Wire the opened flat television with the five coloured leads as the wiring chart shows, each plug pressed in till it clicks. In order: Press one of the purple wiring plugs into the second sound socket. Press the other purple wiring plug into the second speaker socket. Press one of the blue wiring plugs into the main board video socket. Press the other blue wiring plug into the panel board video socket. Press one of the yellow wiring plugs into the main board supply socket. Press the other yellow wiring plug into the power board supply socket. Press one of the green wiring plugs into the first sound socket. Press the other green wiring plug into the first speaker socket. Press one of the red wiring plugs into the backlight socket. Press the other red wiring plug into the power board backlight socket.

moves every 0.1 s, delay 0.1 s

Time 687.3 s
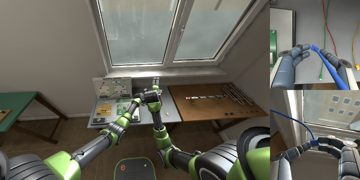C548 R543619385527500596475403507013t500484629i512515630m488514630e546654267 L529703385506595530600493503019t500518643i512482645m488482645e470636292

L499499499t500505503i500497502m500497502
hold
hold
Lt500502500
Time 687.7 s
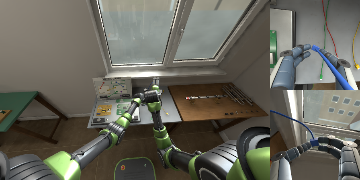C548 R543619385527500596475403507013t500484629i512515630m488514630e546654268 L529703385506595530600493503025t500522646i512480647m488480647e470636292

hold
hold
hold
hold
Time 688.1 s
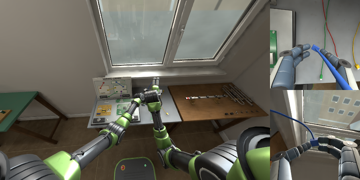C548 R543619385527500596475403507013t500484629i512515630m488514630e546654268 L529703385506595530600493503026t500522645i512479647m488479647e470636292

hold
hold
Lt500495500i500506500m500505500
L500499500500500501500
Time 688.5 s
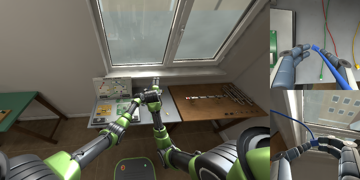C548 R543619385527500596475403507013t500484629i512515630m488514630e546654268 L529703385506595530600493503026t500522645i512479647m488479647e470636292

Li500506500m500506500
Lt500495500i500506500m500506500
Li500506500m500506500
L499499499t500501500i500501499m500506500
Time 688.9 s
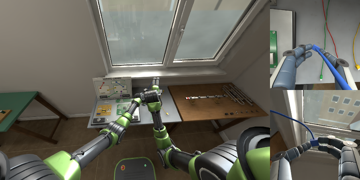C548 R543619385527500596475403507013t500484629i512515630m488514630e546654267 L529703385505595529600494503013t500516646i512485648m488487647e470635292

Lm500506500
Lm500506500
Lt500498499i500502499m500501499
Lt500486495i500511497m500508496
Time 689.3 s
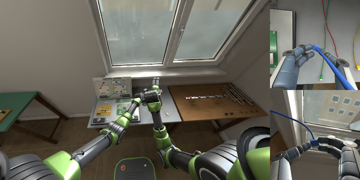C548 R543618385527500596475403507013t500484629i512515630m488514630e546654268 L529703385505595529600494503012t500518646i512485647m488493647e470635292

Lt500475488i500519492m500516491
Lt500470483i500526487m500521488
Lt500475485i500529485m500515491
Lt500478488i500532484m500510494
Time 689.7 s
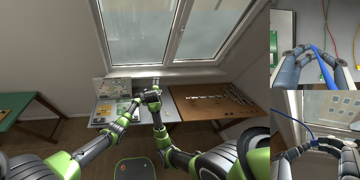C548 R543619385527500596475403507013t500484629i512515630m488514630e546654268 L529703385505595529600494503000t500510642i512483648m488505641e470635292

Lt500479489
hold
hold
R504511498 L494490497
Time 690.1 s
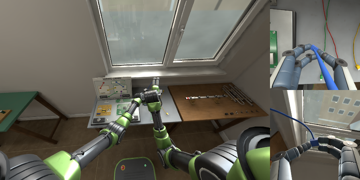C548 R543619385527500596475403507013t500484629i512515630m488514630e546654268 L529703385505595529600494503000t500510642i512483648m488505640e470635292

R510522497i500495498m500495497 L487481493500499501500i500533483
R520530499501499503500 L477478486501495505500
R527530502502497506500 L469479479502490511500
R532528505503496511500 L464478478505486515500
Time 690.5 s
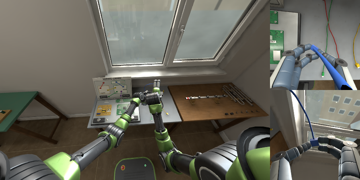C548 R548626385526500597477403506013t500484629i512515630m488514630e550655262 L524698382500595530600498507000t500510642i512483648m488505640e468640287

R532527505504496514500 L463472482507484517500
R529531503505496517500 L467458490509486516500
R525538500505496520500 L473445496510489514500
R520546497505497523500 L478440497507493513500
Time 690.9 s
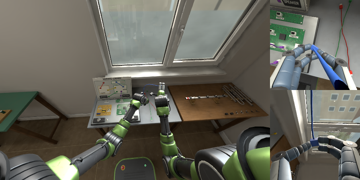C548 R558636387522500598494400501013t500484629i512515630m488514630e553656255 L513687379480591537597513522000t500510642i512483648m488505640e466644279

R517551494504499525500 L480444494504495512500t500480490i500534482
R511553493502500526500 L481454490500496512500
R506551493499501526500 L482464489498497512500
R499548495497501526500 L485473490497497512500
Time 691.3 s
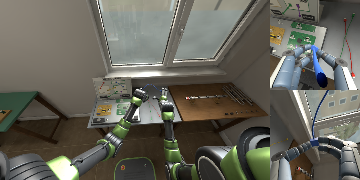C548 R562652386521503598521402498013t500484629i512515630m488514630e553656247 L507671377467586538593524527000t500510643i512483647m488505640e467644280

R494545496495500525500 L488478492497498513500
R489541497494500525500 L493477494498498513500
R486538497493499525500 L497474496499498512500
R483536497492499525500 L502470498500498511500
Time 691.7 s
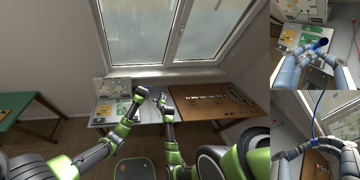C548 R560665385519512597543410503013t500484629i512515630m488514630e554656246 L504665375456583535589536528000t500510643i512483647m488505640e469643281

R482535497492499525500 L505466499501498510500
R481534497492499525500 L508464500502499509500
R481533496492500525500t500506498 L510462501503499508500
R481533495492500525500 L511462502504499507500
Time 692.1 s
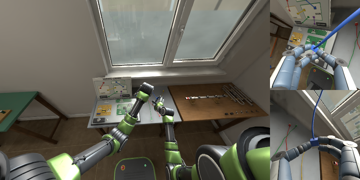C548 R554677384513527596568428511013t500484629i512515630m488514630e553656246 L505653375446577535584545530000t500510643i512483647m488505640e475638285

R482532495491501525500t500506497i500494497 L513462502504498506500i500534481
R482531495490500525500t500507496m500493496 L513464502504498506500
R481530496489500524500 L514467501503498505500
R479528497488499524500t500507497 L515470501502499506500
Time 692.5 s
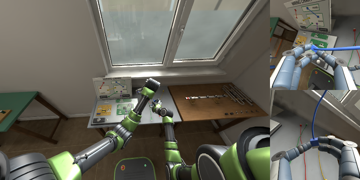C548 R549687383506537593583447516013t500484629i512515630m488514630e553656247 L509643376441572537581549533000t500511643i512484647m488505640e480634288

R477525497488498523500 L516473501502499506500
R476521498487496523500 L517476501501499506500t500480491
R475517499487495522500 L518477500501499506500
R475513500488494521500 L518479500500499505500
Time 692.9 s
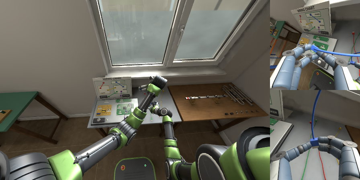C548 R541696382491550586594475524013t500484629i512515630m488514630e554656253 L515634377436567537577554535000t500511643i512484647m488506640e487627291

R476509500489494519500 L518481500500500505500
R479506499490494516500 L515484501
R483504499492495512500 L512487500501500503500i500534481m500509495
R489502499495496508500 L508492499
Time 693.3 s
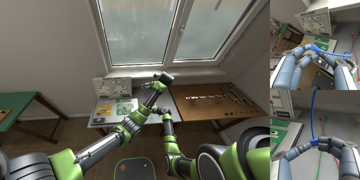C548 R534699382476557579595496532013t500484629i512515630m488514630e554656258 L520629377433564537574557535000t500511644i512484647m488506640e492622293

hold
hold
L499499499t500478489i500534480
hold
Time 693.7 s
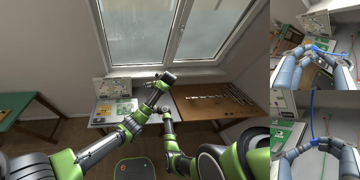C548 R532699382472557577594500534013t500484629i512515630m488514630e555656260 L521628377432563538573558535000t500512644i512484647m488506640e493621293

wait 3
L498499499
hold
hold
Rt500504500i500496500m500496500
Rt500492510i500509510m500509510
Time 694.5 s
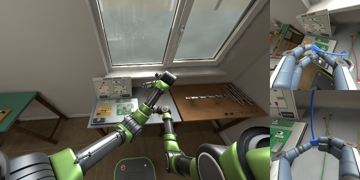C548 R532699382472557577594500534013t500484629i512515630m488514630e555656260 L521628377432563538573558535000t500512644i512485647m488506640e493621293

Rt500469519i500533519m500534519
Rt500450515i500546515m500546516
Rt500454506i500544506m500544506
Rm500526498 Lt500473484i500529487
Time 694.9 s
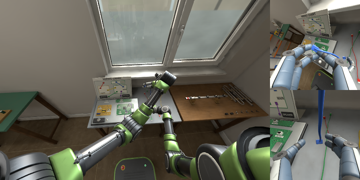C548 R532699382472557577594500534088t500446649i512552650m488551650e555656260 L521628377432563538573558535000t500512644i512485647m488506640e493621293

Rt500488498i500513498m500515497
Rt500494498i500507498m500509498
Rm500505499
Ri500503499
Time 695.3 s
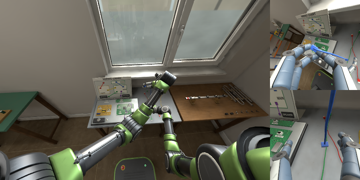C548 R532699382472557577594500534126t500426646i512572647m488573647e555656260 L521628377432563538573558535000t500509643i512483648m488506641e493621293

R499500495500502502500t500508500i500493500m500492500
R498503487499504505500t500512500i500489500m500488500
R498507475497507509500t500511499i500490499m500490499
R498510465496510513500t500510499i500491499m500490499
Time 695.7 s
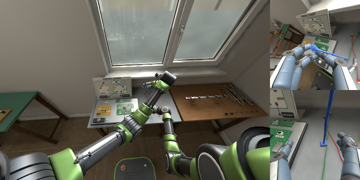C548 R532699381472557577595502532116t500433646i512566648m488566647e555656258 L521628377432563538573558535000t500509643i512482648m488506641e493621293

R499512458495512515500t500511500i500490500m500489500
R499511457495513515500t500512500i500489500m500488500 L499499498
R500509460496512514500t500512500i500488500m500488500
R500507467496510512500t500512500i500489500m500488500
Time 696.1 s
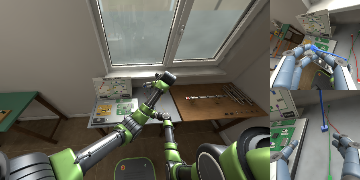C548 R532703370473557578596517521089t500446646i512554647m488553647e553656246 L521628377432563538573558535000t500509643i512482648m488506641e493621293

R500504476497508508500t500512500i500489500m500488500
R500503486t500512500i500488500m500488500
Rt500512500i500488500m500488500
R499500497500501501500t500512500i500488500m500488500
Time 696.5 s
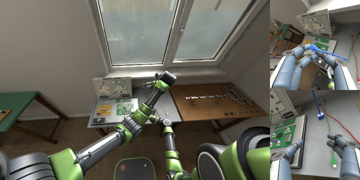C548 R532705362475558578595528511061t500461646i512540647m488538647e552656237 L521628377432563538573558535000t500509643i512482648m488506641e493621293

Rt500505500i500494500m500495500
Rt500504500i500495500m500495500
Rt500503499i500497499
Rt500501500i500498500m500499500
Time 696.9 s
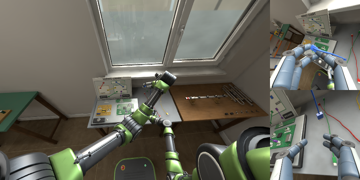C548 R532705361475557578595529510040t500471646i512529647m488528647e552656236 L521628377432563538573558535000t500509643i512482648m488506641e493621293

R500500501498500499500t500504499i500497499m500497499
R500501503494500499500t500500501i500499500m500499500
R501502508489501498500i500499500
R503502512484502497500t500499500
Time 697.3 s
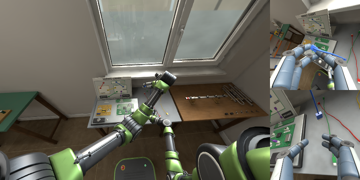C548 R532706362475561575596528508036t500473646i512527646m488526647e552656238 L521628377432563538573558535000t500509643i512482648m488506641e493621293

R504499517481503496500i500499500
R505495521480504495500
R506487528480505494500
R507478534481506493500
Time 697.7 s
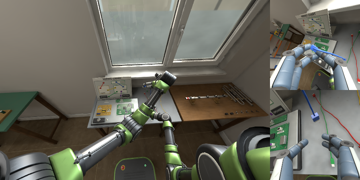C548 R534706368481576562597525499036t500473645i512526646m488526647e553656248 L521628377432563538573558535000t500509643i512482648m488506641e493621293

R506477536481506492500
R504481534480505492500
R502490526481503493500
R501497518483501494500
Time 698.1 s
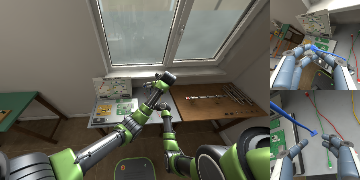C548 R536701377490587547598517491036t500473645i512526646m488526647e554656260 L521628377432563538573558535000t500509643i512482648m488506641e493621293

R499502511486500496500
R499503507489499497500
R499502504493499498500
R499501501
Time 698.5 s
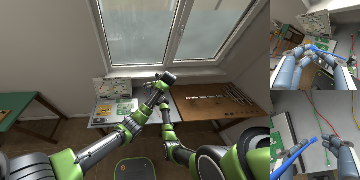C548 R536701381494594533599510489036t500473645i512526646m488526647e554653274 L521628377432563538573558535000t500509643i512482648m488506641e493621293

hold
hold
hold
R497498497499496500500t500504500i500495500m500495500
R496498495499493501500
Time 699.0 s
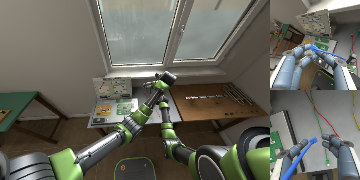C548 R536702381494595532599510489036t500473645i512526646m488526647e554652275 L521628377432563538573558535000t500509643i512482648m488506641e493621293

R496498495499493501500t500502500i500499500m500499500
Rt500507498i500495499m500495498
Rt500502500i500499500m500499500
Rt500505499i500496499m500495499
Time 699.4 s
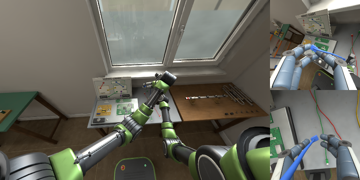C548 R535701380491595530599511495024t500480644i512521646m488520646e554652276 L521628377432563538573558535000t500509643i512482648m488506641e493621293

Rt500498501i500501501m500501501
Ri500501501
R499499499t500502501i500498501m500497501
Ri500495500m500495500
Rt500504500i500494500m500495500
Rt500505500i500494500m500494500
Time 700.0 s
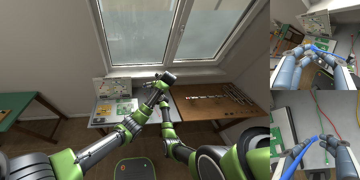C548 R535701380491595530599511495020t500481645i512519647m488518647e554652276 L521628377432563538573558535000t500509643i512482648m488506641e493621293

Rt500505500i500495500m500495500
Rt500499500i500499500m500494500
Rt500499500m500494500
Rm500494500
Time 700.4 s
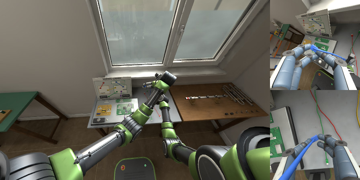C548 R535701380491595530599511495013t500483646i512515647m488511647e554652276 L521628377432563538573558535000t500509643i512482648m488506641e493621293

Rm500494500
Rt500512495i500489496m500492496
Rt500523488i500480491m500485491
Rt500530482i500474487m500480487
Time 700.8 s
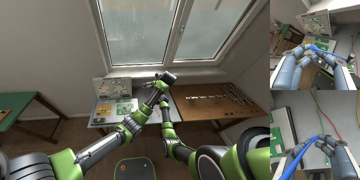C548 R535701380491595530599511495005t500486644i512515647m488502645e554652276 L521628377432563538573558535000t500509643i512482648m488506641e493621293

Rt500526485i500472486m500486491
Rt500522488i500469485m500490494
Rt500521489
Ri500469484
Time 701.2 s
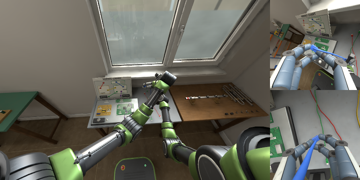C548 R535701380491595530599511495000t500490642i512517647m488495640e554652276 L521628377432563538573558535000t500509643i512482648m488506641e493621293

hold
hold
R497498499500500499500 L489506502499500498500
R495497499 L477514506499499496500
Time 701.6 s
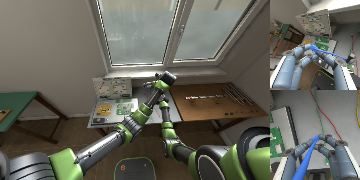C548 R535701380491595530599511495000t500490642i512517647m488495640e554652276 L521628377432563538573558535000t500509643i512482648m488506641e493621293

R491495498500501498500 L461526511498498494500
R488494498501502498500 L450534513498496492500
R486492498501503498500 L442539513498496490500
R486491498501503498500t500521490i500468483 L439541512498495489500
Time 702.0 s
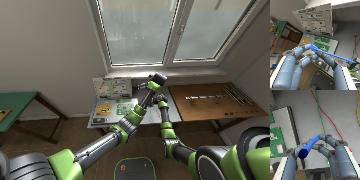C548 R532700380494595530599509494000t500490642i512517647m488495640e553652275 L508638381436569534577553536000t500509643i512482648m488506641e483628293

R486491498501502498500 L438542509498495489500
R486490498501502498500 L437543506498494489500
R485490498501503498500 L437543502498494489500
R484490498501503497500 L436544499498494488500
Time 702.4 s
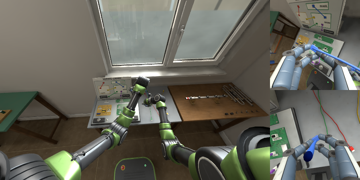C548 R529698379496595531599507492000t500490643i512517647m488495640e553652274 L491650384442576529580546539000t500509643i512482648m488506641e474634291

R482489498501503497500 L436544497499494487500
R481489498501503497500 L437544496500493486500
R478488497502504497500 L440541497503493484500
R475489496501505497500 L447537502506493482500
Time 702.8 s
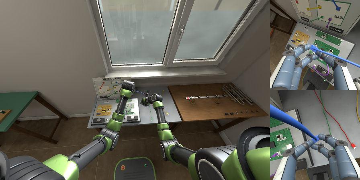C548 R523694379501595532599503488000t500490643i512517647m488495640e551653273 L470666383453585525583533545000t500509642i512482648m488506641e458644284

R471491496501506496500 L464532514510495481500
R469491498500506496500i500467482 L482529526512497481500
R469489502501506496500 L495539531509497484500
R472487506501505496500 L500551530505497488500
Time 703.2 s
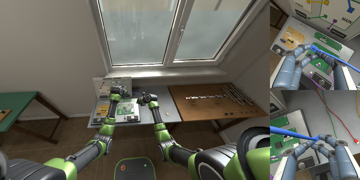C548 R516692379506594533598500482000t500489643i512517647m488495640e549653274 L462675388468590531585513551000t500509642i512482648m488506641e451647280

R476486510502504497500 L501559525500497493500
R480487511502503497500 L500560521498497496500
R484489510 L500552516497498498500
R488492507501502498500 L500541512497499499500
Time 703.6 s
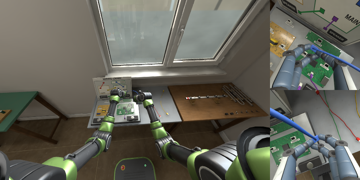C548 R508688381511594534597496478000t500489643i512516647m488495640e545651277 L462693396474592530584506554000t500509642i512482648m488506641e450645283

R493494505 L500526507498499500500
hold
Rt500520490i500466481
hold
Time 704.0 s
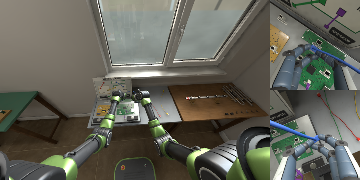C548 R506686383513593534597495476000t500489643i512516647m488494640e543650279 L462701399474593527583507555000t500509642i512482648m488506641e450642288

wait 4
L501499500
hold
hold
L501499499
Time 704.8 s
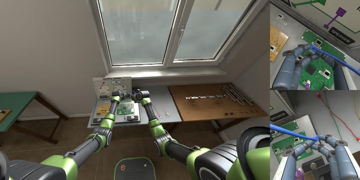C548 R506686383513593534597495476000t500489643i512516647m488494640e543650280 L462701399474593528583507555000t500509642i512482648m488506641e450642288

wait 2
L500503504499500501500
L500506509
Rt500520491i500466480 L501509513499500501500
R500500499 L501511514499499501500
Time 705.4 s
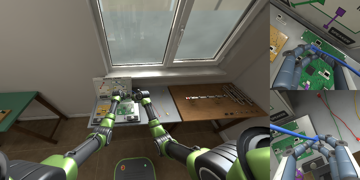C548 R506686384513593534597495476000t500489643i512516647m488494640e543650280 L462702400473593527583508555000t500509642i512482648m488506641e451641290

L501511511499499501500
L500510508
L501507504
L501505502
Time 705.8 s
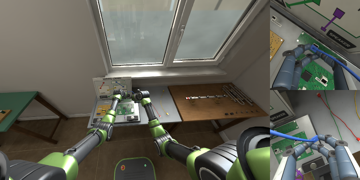C548 R506687383513593534597495476000t500488644i512515646m488493640e543650279 L462706404472593525583510556000t500509642i512482648m488506641e452637295

L501503501
L500502502
L499501501
L497500500
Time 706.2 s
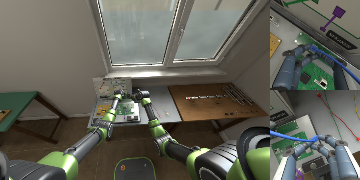C548 R506686383513593534597495476000t500488644i512515646m488493640e543650279 L462708405472593525583510556000t500509642i512482648m488506641e452636297

L496500498
L497500496
L499500495
L501500495
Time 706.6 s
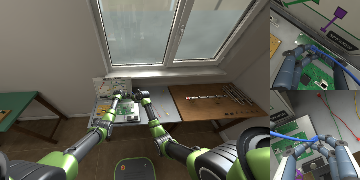C548 R506686383513593534597495476000t500488644i512515646m488493640e543650279 L462708405472593525583509556000t500509642i512482648m488506641e451636297

L503501496
R500499499 L504501497
L504501500
L503500501
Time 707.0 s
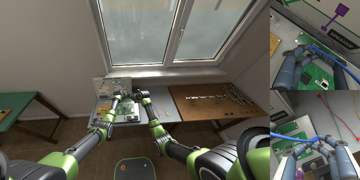C548 R506686383513593534597495476000t500488644i512515646m488493640e543650279 L462709404472593525583509556000t500509642i512482648m488506641e452636296

L501500503
L499500503
L497500502
L496501500
